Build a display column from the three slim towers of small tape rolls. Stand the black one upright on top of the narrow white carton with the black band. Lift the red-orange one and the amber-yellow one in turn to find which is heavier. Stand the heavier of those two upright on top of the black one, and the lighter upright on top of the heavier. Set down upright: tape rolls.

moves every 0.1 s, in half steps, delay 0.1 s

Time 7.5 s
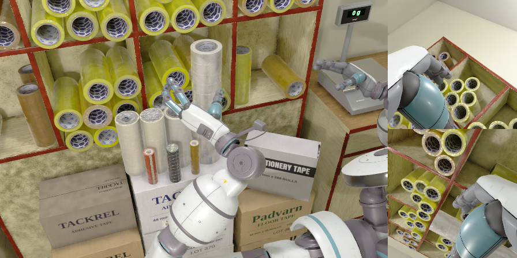C540 R614691549405483474475492596119t521486652i530630654m506630655e708813536 L495651474490488599593534514119t521513652i530370654m506370654e460754389

hold
Ri499500500m500498500
Ri497500500m500476498
Ri494500500m501446482
Ri493500499m502433454
Rm502451448
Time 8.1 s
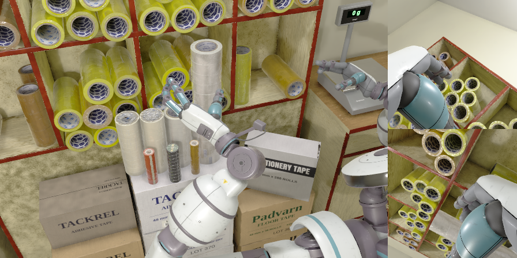C540 R614691549405483474475492596102t521486652i526629653m506589645e708813536 L495651474490488599593534514119t521513652i530370654m506370654e460754389

Rm502478462
hold
Rm501498492
Ri499499500m500500494
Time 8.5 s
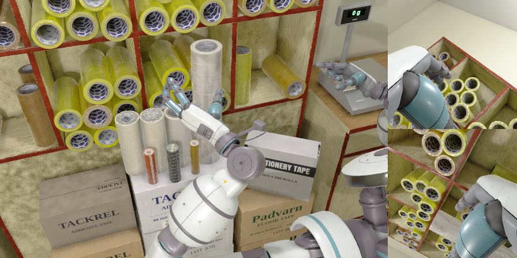C540 R614691549405483474475492596083t521486652i522625654m508554598e708813536 L495651474490488599593534514119t521513652i530370654m506370654e460754389

R492504499496494500500t500503501i499496500
R480508496490486503500t500507501i500493500
R465514493484474505500t500510501i500493499
R451520490479464508500t500511501i500493499
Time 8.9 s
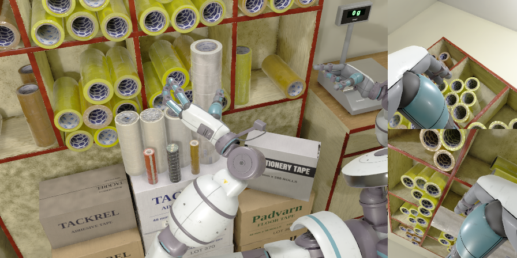C540 R612692548407480469469496595074t522491653i521617656m508554593e707814536 L496651474490488599593534514119t521513652i530370654m506370654e460754388

R443522484473454508500t500510500i500493499
R438522481467448511500t500510500i500492500e415540488
R440516478465446515500t500511500i500490500
R442514480463446517500t500511500i500495500
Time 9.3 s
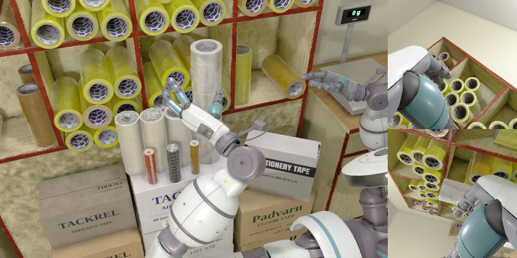C540 R601695543424465446439511578056t522504653i522608655m508554593e694820535 L496651474490488599593534514119t521513652i530370654m506370654e460754388

R447512484461448515500t499500500i499500500
R449510488459450515500t500506500i500492500m500500499e454528479
R449510494457454515500t500499500i500498500m500500501e487518485
R450512500455456515500t500503500m500500501e497516486
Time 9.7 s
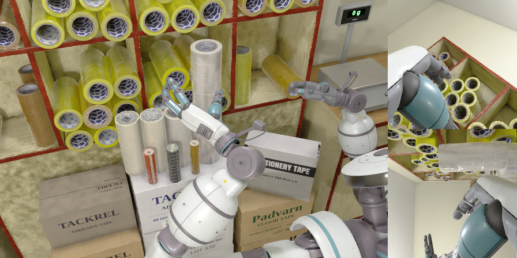C540 R591696540452441436414520546046t521511654i521601655m508554592e677828530 L495651474490488599593534514119t521513652i530370654m506370654e460754388

R446514506453458514500t500504500i500497500m500500501e497512488
R441520510451462510500t500503500i500501500e506508494
R435524515448464506500e499510492
R431528517444466502500e489512491
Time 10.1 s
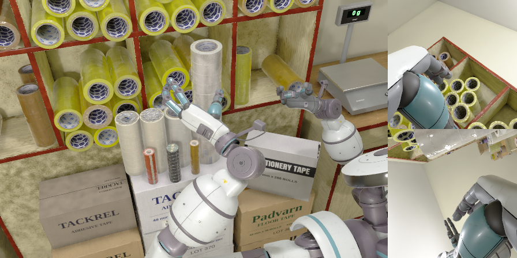C540 R581698542475417449403522512042t521514654i521600655m508554593e677830528 L495651474490488599593534514119t521513652i530370654m506370654e460754388

R425530516444468500500e464522479
R421536516444472496500e456526471
R416536508443472494500
R418538506443472490500
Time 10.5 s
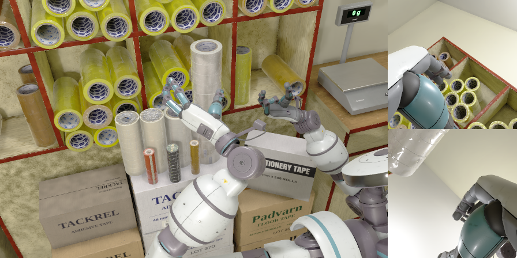C540 R565704547484403481404520481043t522514654i521602655m508554593e670835524 L495651474490488599593534514119t521513652i530370654m506370654e460754388

R420534498443472490500
R421530492443470490500
R422522482443468490500
R426516475445468490500
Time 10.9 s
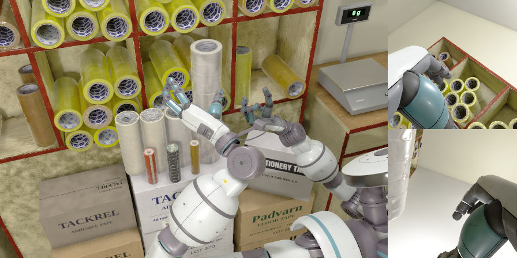C540 R548711548478404517412512454043t522514654i521602655m508554593e664836521 L496651474490488599593534514119t521513652i530370654m506370654e460754389

R432508471447466488500
R433502469447464488500
R433496469447464486500
R431494467447466484500
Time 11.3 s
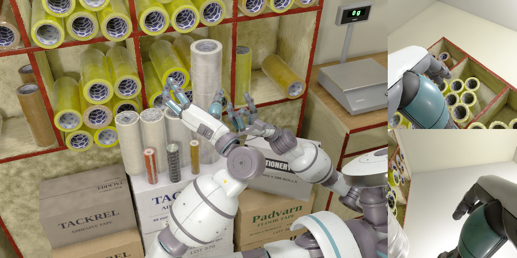C540 R533713543464418545427495432043t522514654i521602655m508554593e661830526 L496651474490488599593534514119t521513652i530370654m506370654e460754389

R430490471448468482500
R428490475448470478500
R428492481448472472500
R429498487447478466500
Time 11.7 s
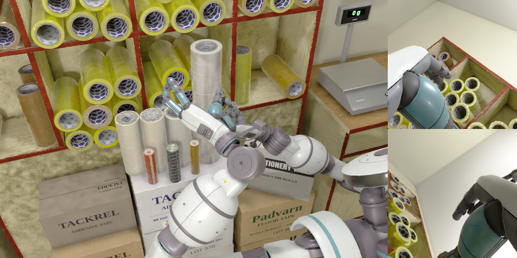C540 R517712538443445561441475423043t522514654i521602655m508554593e658813538 L495651474490487599593534514119t521513652i530370654m506370654e460754389

R429502493449486462500
R432506499451494460500
R438510503453500455500
R444514506456504453500
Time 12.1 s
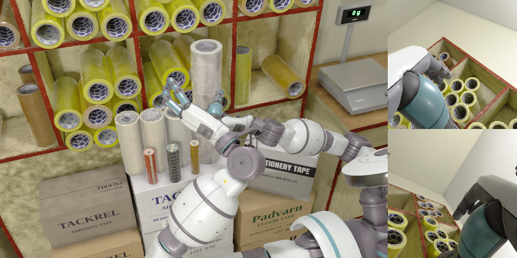C540 R502716537429485568440463429043t522514654i521602655m508554593e656783550 L496651474490487599593534514119t521513652i530370654m506370654e460754389

R453514510458508453500e471336510
R457518509458512453500
R458520507460514453500
R458522507462516453500
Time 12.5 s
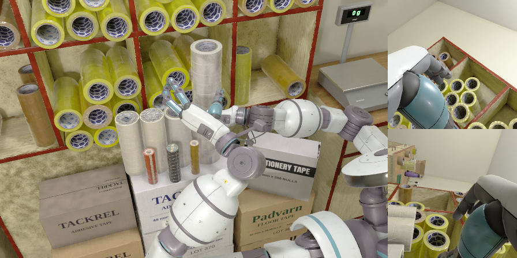C540 R492722539435529571424466444043t522514654i521602655m508554593e649752553 L496651474490488599593534514119t521513652i530370654m506370654e460754388

R456532501460516453500
R452542496461516455500e429404457
R445554492461514459500e432394449
R441558488463510463500e431396441
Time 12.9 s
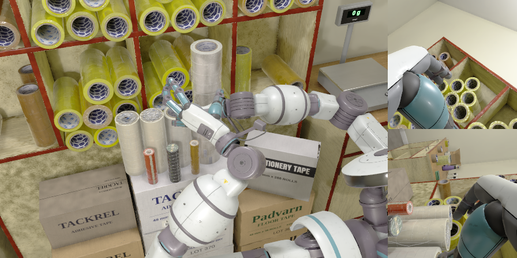C540 R484731539458564564410481461043t522514654i521602655m508554593e637730547 L496651474490488599593534514119t521513652i530370654m506370654e460754388

R443560486466506468500e433422441
R449556486470504476500e436462451
R461548487477502484500e445494466
R471538488483500489500
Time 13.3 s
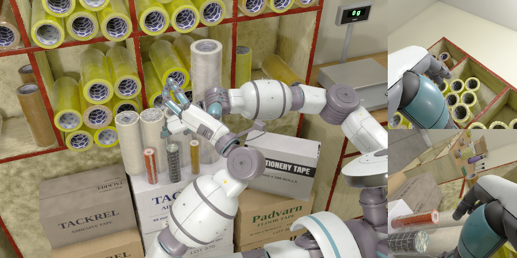C540 R473744535477584549405492469043t522514654i521602655m508554593e622714535 L495651474490488599593534514119t521513652i530370654m506370654e460754388

R483524491489498493500
R492510495
hold
hold
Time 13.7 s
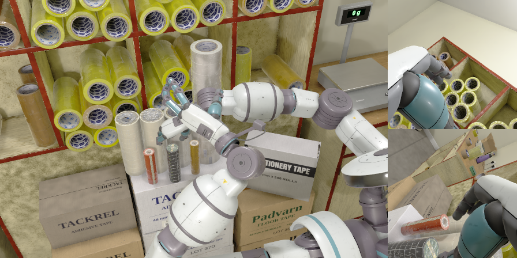C540 R470748534480588543405494468043t522514654i521602655m508554593e616716532 L495651474490488599593534514119t521513652i530370654m506370654e460754389

R502502502
R499512510500504500500
R498524520500508500500
R498534528500510502500
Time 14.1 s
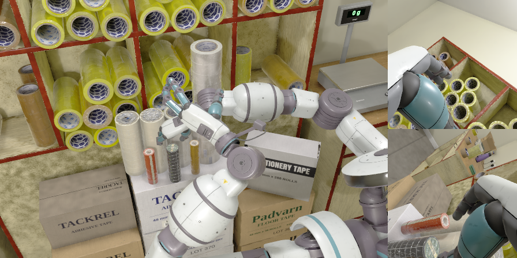C540 R470750535481588543405494470043t522514654i521602655m508554593e616717532 L496651474490488599593534514119t521513652i530370654m506370654e460754389

R498538532500510502500
R498540528500508502500
R500540520500506500500e498512504
R501538510500504500500e498510504
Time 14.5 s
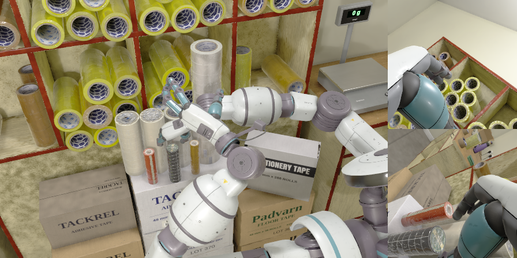C540 R470758541483588544403493476043t522514654i521602655m508554593e616720533 L496651474490488599593534514119t521513652i530370654m506370654e460754389

R500536502e502508504
R500538500e500516506
R500534500
R500530500
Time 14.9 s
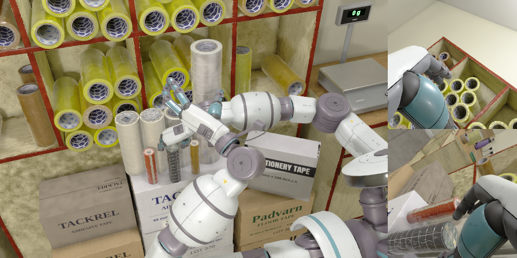C540 R470765542484588544403493477043t522514654i521602655m508554593e616723534 L496651474490487599593534514119t521513652i530370654m506370654e460754389

R500526500
R500516500
hold
hold
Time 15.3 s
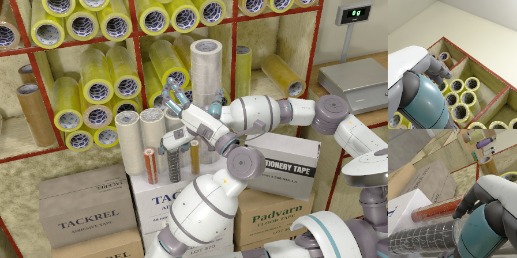C540 R470770542484588544403493477043t522514654i521602655m508554593e616726535 L495651474490488599593534514119t521513652i530370654m506370654e459754389

Rt500501500i500498500
Rt500504500i500495500
hold
Rt500504500i500495500
Rt500504500i500495500
Rt500504500i500495500
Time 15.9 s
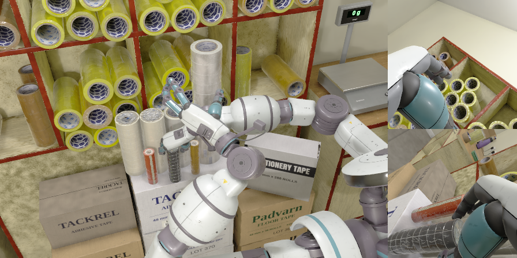C540 R470770542484588544403493477037t522518654i521597655m508554593e616726535 L495651474490488599593534514119t521513652i530370654m506370654e459754389

Rt500504500i501495500
Rt500504500i501495500
Rt500504500i500499500
Rt500502499i500497499
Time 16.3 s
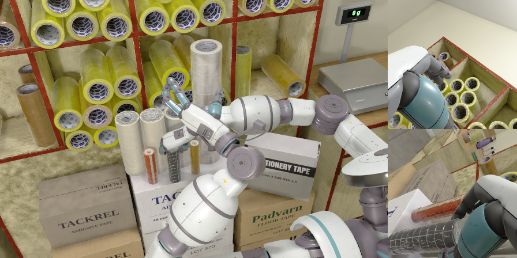C540 R470770542484588544403493477031t521522654i522592655m508554593e616726535 L495651474490488599593534514119t521513652i530370654m506370654e459754389

Rt501508498i501491498m500500497
Rt501514497i502484497m500499496
R500498500t501516497i502484497
R500492500t501516497i502484497m500500496
R500486500m500500496
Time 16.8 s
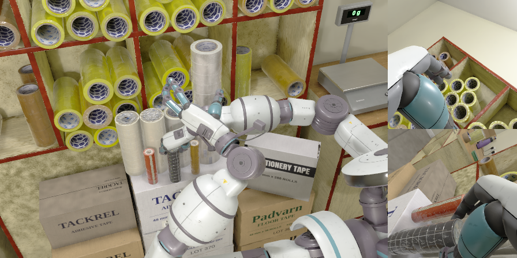C540 R470770542484588544403493477028t522523653i522590654m508554589e616726535 L495651474490488599593534514119t521513652i530370654m506370654e459754389

R500476500t501516498m500500496
R500468500m500500496
R502466498
R502470498m500500496e500480494
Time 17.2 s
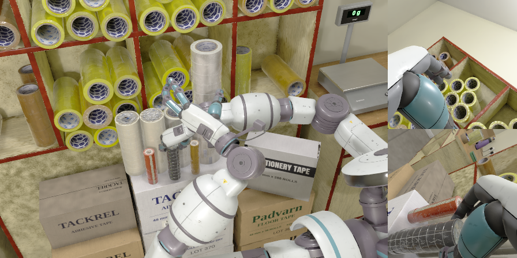C540 R469765542483588544403493477028t522523653i522590654m508554584e616724535 L495651474490488599593534514119t521513652i530370654m506370654e459754389

hold
R500492500t501516497m500500497
Rm500501498
hold
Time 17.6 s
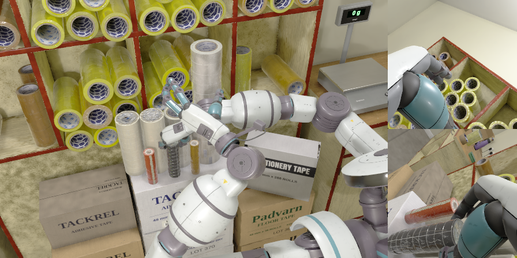C540 R470762542484588544403493477028t522523653i522590654m508554580e616722534 L495651474490488599593534514119t521513652i530370654m506370654e460754388

R502498498m500502498 L500500500498500500500t500499501i500501501m500502500
R515496485 L499502508492502505500t500495501i500505501m500505500
R532492474 L495506518483502511500t500492501i500508501m500508500
R555488464 L492510531471504518500t500489501i500509500m500510500
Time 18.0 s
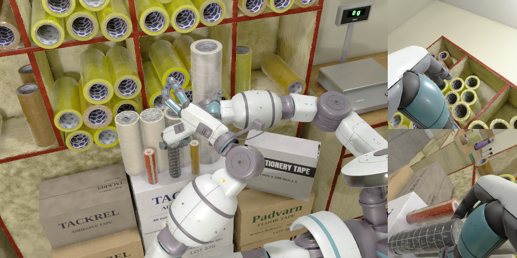C540 R471762540484588544403493477029t522523653i522590654m508556578e617721534 L495652476491491599593536512116t521511652i530376655m506373654e460754388

R575488458e566470527 L491514537464508523500t500488501i500505499m500511500
R596490465500498500500e583472534 L489516541458512529500i500503498m500511500
R607494480e595478537 L487520545454514534500t500496499i500504499m500511500
R612498502498498498500e603490538 L485524547455516535500t500499498i500507499m500511500
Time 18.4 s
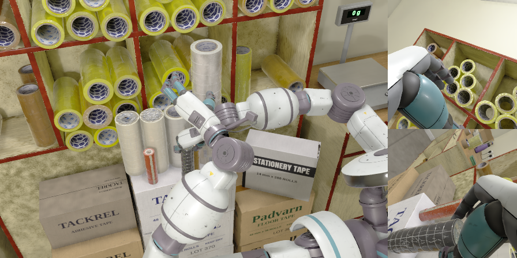C540 R488760532482587545403493476029t522523653i522590654m508556578e630716540 L493656483496517599585553494091t521497655i530384655m506387654e460753387

R614500518498498498500e607496536 L485528545455520535500t500496499i500509500m500511500
R611502534498496498500e609506534 L483532543457524537500t500492500i500510500m500505500
R608500544e608508528 L479532542459526537500t500490500i500511500m500505500
R604502554498498496500e608514524 L475538542463528537500t500489500i500504500m500504500
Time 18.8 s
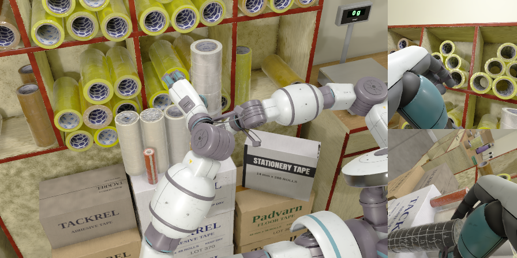C540 R510760537481587545404492474029t522523653i522590654m508556578e652715548 L490664492502547588566566464075t521492653i530395655m506398654e460750383

R601502559498498498500e606514518 L473540540466528535500i500504500
R597502563498496498500 L473546538468530534500t500497500i500502500
R595502567 L471550536470530532500t500501500i500501500
R595502569500498498500e601526506 L470552534474532532500t500495500i500504500m500503500
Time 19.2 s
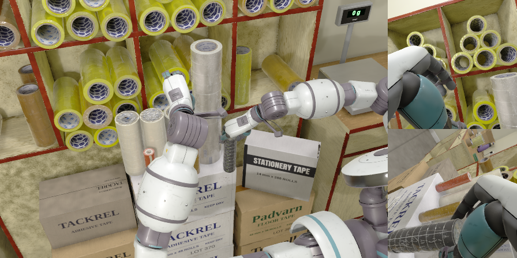C540 R530761548481588544404493472029t522523653i522590654m508556578e674719552 L484673500504567574538567437062t521484653i530401655m506401655e462746379

R593502569500498498500e596522501 L470554534476534532500t500499500i500501500m500501500
R591502569500498498500e590524497 L470558532480534532500t500498500i500502500
R591500569500498498500e588524493 L470560528482534529500t500501500i500499500m500499500
R593502569500498498500e589524489 L472566530484536527500
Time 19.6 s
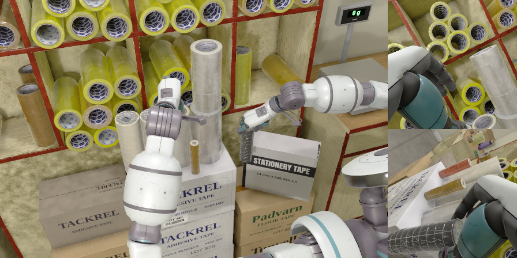C540 R550761563480588544405493471029t522523653i522590654m508556578e694724553 L478686506503579561507561421059t521482653i530403655m506403655e463741375

R593502567e583526488 L472566528486536527500e505480488
R593502565500498500500e579528486 L474568528488536529500e502482500
R593500565e577526482 L474570526490536529500e502474504
R593504565498498498500e573526481 L472574526490536527500e502472506
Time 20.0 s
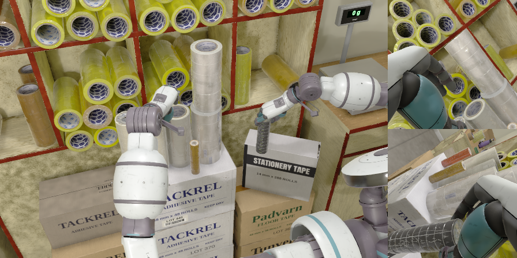C540 R569762577479588544405493469029t522523653i522590654m508556578e712730550 L472700512501585552475551418060t521482653i530402655m506402655e464737374

R593502563e567524479 L472574526492538527500e502484502
R582500556e557520480 L470576526494538527500e503464512
R570502549e545516483 L468578528494538529500e503458516
R551500536e533512487 L464580529494536529500
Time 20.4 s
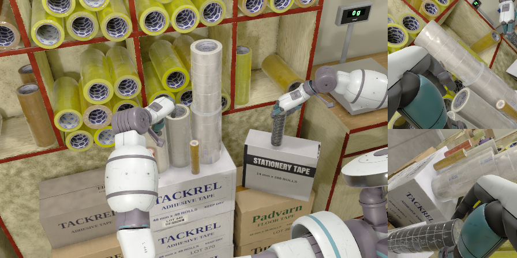C540 R587763589479588543405493468029t522523653i522590654m508556578e726736546 L466716517498588548445539426060t521482653i530402655m506402655e464732376

R536500525e523506490 L462586531494536529500
R515498513 L458586533494538527500
L457584535492538527500
R500500498 L457586535492536527500
